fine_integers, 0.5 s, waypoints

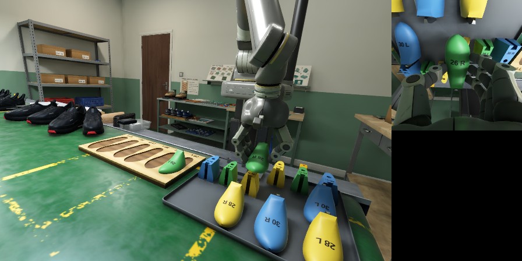R 448 221 127, -24 -2 -97, 9 -100 0, 46, tips 0 -33 175, 30 35 178, 0 36 178, -30 30 178. Base. Camera 966 358 317, -78 -57 -26, -60 80 7
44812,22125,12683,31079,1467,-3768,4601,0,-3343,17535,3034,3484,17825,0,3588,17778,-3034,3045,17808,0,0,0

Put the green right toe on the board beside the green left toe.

49290,2580,12770,31041,1464,-3816,3121,0,-586,16535,3034,1786,17419,0,2262,17510,-3034,1481,17401,8,0,1
